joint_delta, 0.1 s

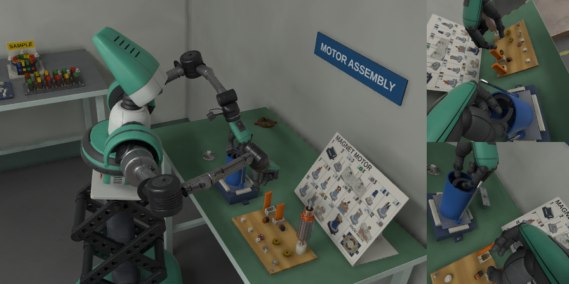R joints -37 105 51 111 115 -56 -22, 481 -256 172, 0 0 -100, 64 77 0, 25, tips 15 27 124, 23 67 126, 6 67 126, -10 40 66, -21 39 59. L joints 117 25 -95 105 -87 68 -149, 433 -55 177, -9 18 -98, -62 76 20, 7, tips 15 -31 125, 16 -61 125, 6 -44 75, -10 -40 66, -22 -39 60. Torso joints 233. Base. Camera 75 -1472 1161, 16 83 -54, 99 -17 3

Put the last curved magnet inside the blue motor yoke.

R499501500499501500499500t500500500i500500500m500500500r500500500l500500499 L499500498502492494514500t500499500i500500500m500500500r500500500l500501500 B500500500
